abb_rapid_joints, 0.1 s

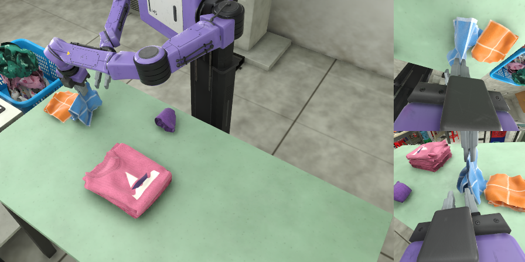R joints 145 132 -16 135 -143 -15 -5, 374 -113 879, 68 65 -34, 69 -72 0, 26. L joints 87 4 82 74 -50 -96 124, 464 -82 924, -18 -10 -98, 46 -89 0, 3. Torso joints 784. Base. Camera 802 919 1835, -43 -48 -76, -74 67 0
T_ROB_R: MoveAbsJ [145.1,131.8,-16.5,135.0,-142.9,-15.2,-4.9], vmax, fine, tool0;
T_ROB_R: g_MoveTo 26.3;
T_ROB_L: MoveAbsJ [86.7,4.4,82.3,74.1,-50.1,-95.7,124.1], vmax, fine, tool0;
T_ROB_L: g_MoveTo 3.1;
Set_torso [783.6];
Set_base [0.0,0.0,0.0];

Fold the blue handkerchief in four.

T_ROB_R: MoveAbsJ [149.6,131.0,-19.4,133.0,-140.4,-19.4,-3.7], vmax, fine, tool0;
T_ROB_L: MoveAbsJ [86.7,4.4,82.3,74.1,-50.0,-95.7,124.0], vmax, fine, tool0;
T_ROB_L: g_MoveTo 1.7;
Set_base [-0.2,0.0,0.0];
